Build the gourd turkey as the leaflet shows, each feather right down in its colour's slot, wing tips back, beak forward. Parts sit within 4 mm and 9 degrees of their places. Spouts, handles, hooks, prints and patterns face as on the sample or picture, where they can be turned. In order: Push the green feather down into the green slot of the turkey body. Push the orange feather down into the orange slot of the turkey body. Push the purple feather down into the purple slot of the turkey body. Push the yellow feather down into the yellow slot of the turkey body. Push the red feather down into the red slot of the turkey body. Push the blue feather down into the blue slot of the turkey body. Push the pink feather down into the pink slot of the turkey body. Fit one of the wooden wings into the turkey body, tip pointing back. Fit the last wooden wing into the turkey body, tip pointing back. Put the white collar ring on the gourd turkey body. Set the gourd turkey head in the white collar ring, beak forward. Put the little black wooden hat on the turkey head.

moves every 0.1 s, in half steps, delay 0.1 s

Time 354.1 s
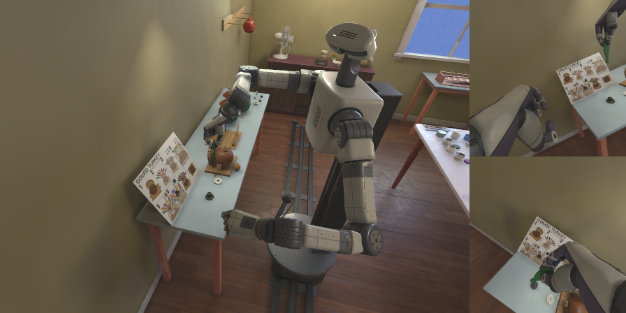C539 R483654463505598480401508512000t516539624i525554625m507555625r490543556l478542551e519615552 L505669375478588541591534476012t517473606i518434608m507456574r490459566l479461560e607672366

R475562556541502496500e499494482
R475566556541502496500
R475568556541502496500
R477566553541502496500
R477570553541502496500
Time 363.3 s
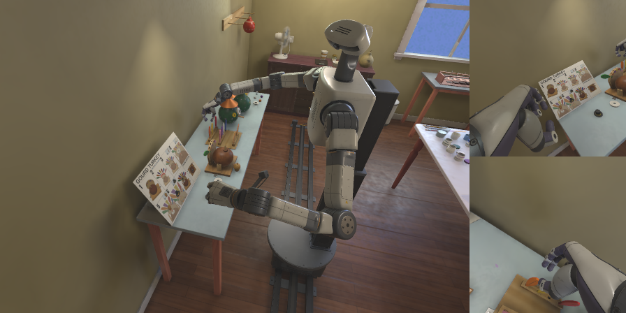C539 R464708606499600491403501523022t515529624i524565625m506565625r490540566l478539559e569645620 L492669405485588544586534462012t517473606i518434608m507456574r490459566l479461560e591672381

Re506524492
Re508538485
Re507544481
Re506546479
R500500500e506546477
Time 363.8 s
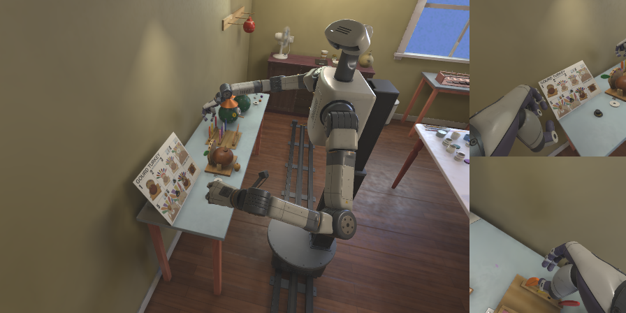C539 R464708606499600491403501523022t515529624i524565625m506565625r490540566l478539559e570651618 L492669405484588544586534462012t517473606i518434608m507456574r490459566l479461560e591672381

Re504546474
Re503544470
Re502542466
Re500540465
hold
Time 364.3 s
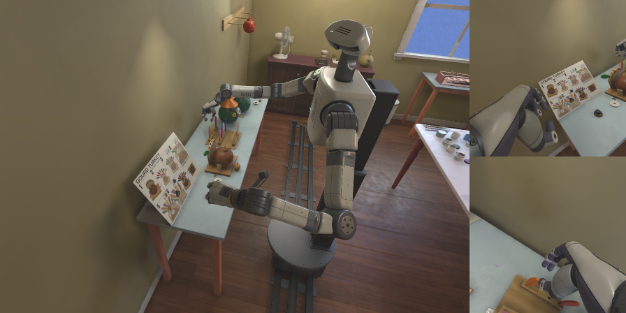C539 R464708606499600490403501523022t515529624i524565625m506565625r490540566l478539559e571662611 L492669405484588544586534462012t517473606i518434608m507456574r490459566l479461560e591672380

hold
hold
R501514502
R501532504
R502556506501502502500
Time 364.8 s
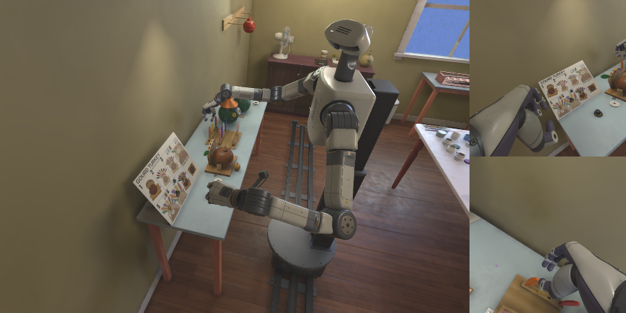C539 R464709606499600491403501523022t515529624i524565625m506565625r490540566l478539559e571665608 L492669405485588544586534462012t517473606i518434608m507456574r490459566l479461560e591672381

R500568508
R502570506
R501560502t500504500i500496500m500496500
R500548500
R499538498502500499500i500496500
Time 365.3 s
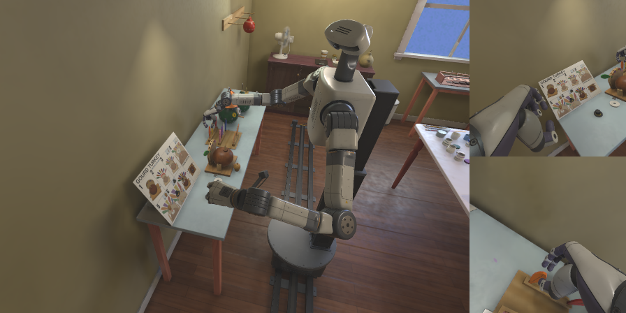C539 R464723608498600491403500524021t515529624i524565625m506565626r490540566l478539559e571669605 L492669405485588544586534462012t517473606i518434608m507456574r490459566l479461560e591672381

R500524500t500503500i500499500m500498499
Rt499501500i500499500m500499500
Rt500504499i500498500m500497499
Rt500499500i500501500m500501500
Ri500500501m500501500
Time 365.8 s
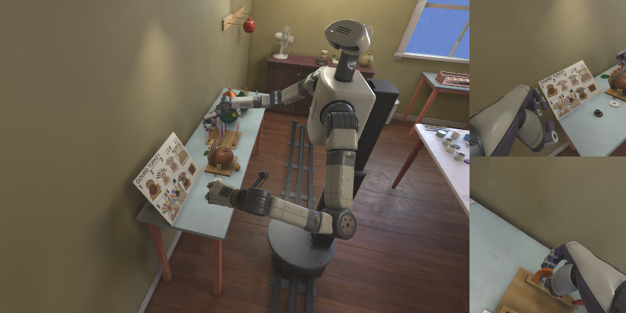C539 R464728608498600492403500524011t515534624i524560625m506560625r490540566l478539559e571670603 L492669405485588544586534462012t517473606i518434608m507456574r490459566l479461560e591672381

Rt500502501i500496501m500496501
Ri500495500m500496500
Rt500504500i500493499m500495500
Rt500505500i500493499m500494500
Rt500505500m500495500
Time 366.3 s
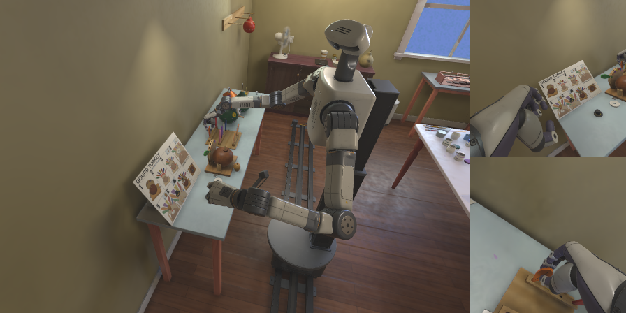C539 R464728608498600492403500524005t515536624i524555625m506556625r490540566l478539559e571670603 L492669405485588544586534462012t517473606i518434608m507456574r490459566l479461560e591672381

Rt499500500i500498500m500497500
Rt500507497i499498499m500498498
Rt501513495i498496498m499496497r500500497l501500498
Rt502518493i498493497m499494496
Rt502516494r500500497l501501497
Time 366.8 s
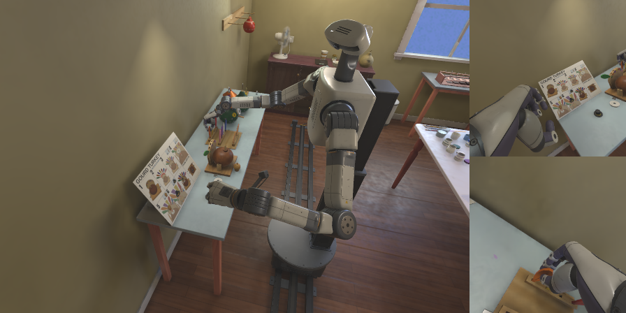C539 R464728608498600492403500524001t515538624i524554626m507554625r490540565l478539559e571670603 L492669405485588544586534462012t517473606i518434608m507456574r490459566l479461560e591672381

R500490500i498492497m500493497r500500497
R500476500r500500497l500500498
R500458500r500500497l500500498
R501446497503500501500
R500432485506500500500i499492497r500500497l500501498
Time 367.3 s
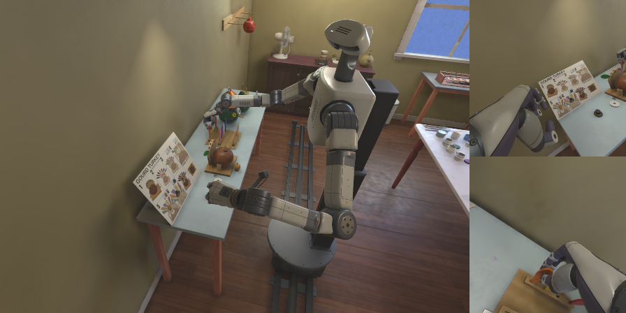C539 R464723608498600492403500524000t515539624i523554625m507554625r490540560l479540555e571669604 L492669405485588544586534462012t517473606i518434608m507456574r490459566l479461560e591672381

R500418465512500498500
R499414437517500495500
R499420410521498494500m499493496r500501498l500501498
R500432391524498495500
R501444382522500495500
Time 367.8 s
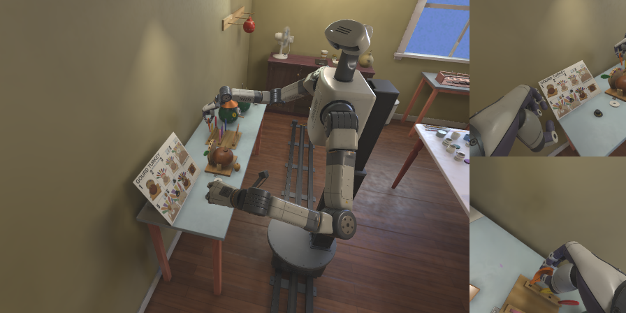C539 R465705595500600504403499523000t515538624i524553625m507554625r491541557l478541552e570667605 L492669405485588544586534462012t517473606i518434608m507456574r490459566l479461560e591672381

R501450380522500495500r499502499
R500454379521500494500
R500452379522498495500
R500452379522500495500
R501452380522500495500
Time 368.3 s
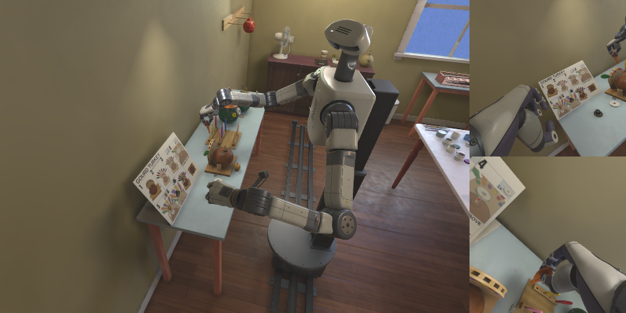C539 R465693568503598522403498523000t515538624i524553625m507554625r490542556l478542551e559667593 L492669405485588544586534462012t517473606i518434608m507456574r490459566l479461560e591672381

R501452380524500495500e437472419
R500454379524498495500e440466414
R500454379524498495500e444462406
R500468379523500493500e451464396
R501492376525500494500e459466389
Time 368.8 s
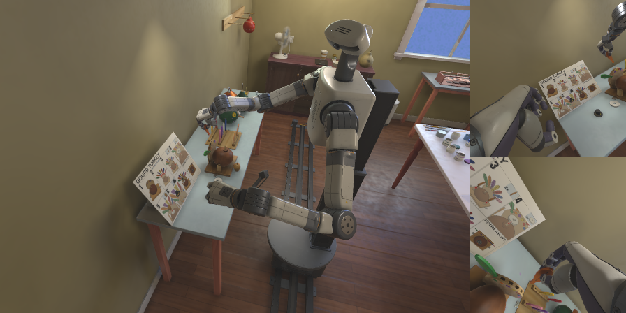C539 R466683543506592538402497522000t515538624i524553625m507554625r490542556l478542551e545660574 L492669405485589544586534462012t517473606i518434608m507456574r490459566l479461560e591672380

R503532394525500494500e471468406
R503568428524498495500e481470437
R501582470518500497500e489478472
R502570499510500499500e492486496
R503542510e496494508
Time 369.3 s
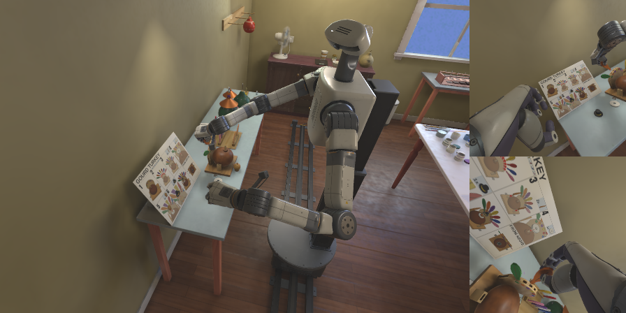C539 R467692522510582556402497522000t515538624i524553625m507554625r490542556l478542551e539653555 L492670405485588544586534462012t517473606i518434608m507456574r490459566l479461560e591672381

R502518508
hold
hold
R500500500
hold
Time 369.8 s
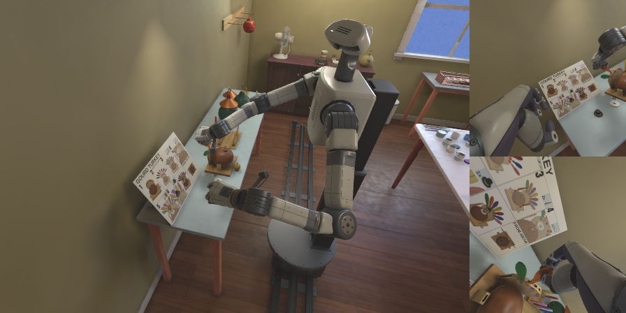C539 R467696523510582557402497521000t515538624i524553625m507554625r490542556l478542551e538652556 L492669405484588544586534462012t517473606i518434608m507456574r490459566l479461560e591672381

R501504502501498502500
R500508500501496504500e499496509
R501508502e495492512
R499506504e495488510
R500506506e497490509
R500508506e497490509
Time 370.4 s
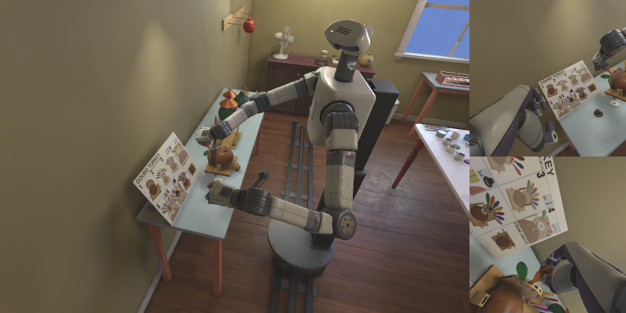C539 R467697524507582557402495520000t515538624i524553625m507554625r490542556l478542551e538651558 L492670405485588544586534462012t517473606i518434608m507456574r490459566l479461560e591672381

R502510508e497492511
R503512510e497494511
R503510510
R501510510
hold
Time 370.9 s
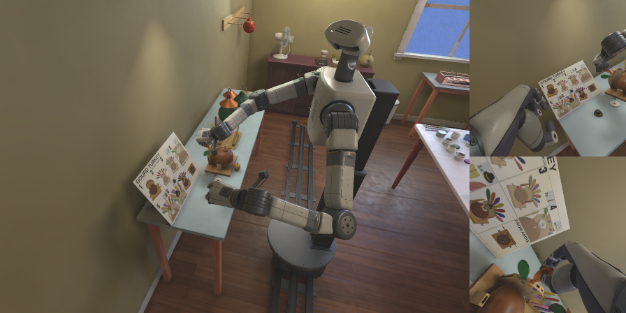C539 R467699525507582557402495520000t515539624i524553625m507554625r490542556l478542551e537650560 L492669405485588544586534462012t517473606i518434608m507456574r490459566l479461560e591672380

hold
hold
R502508506
R505514509
R506518513
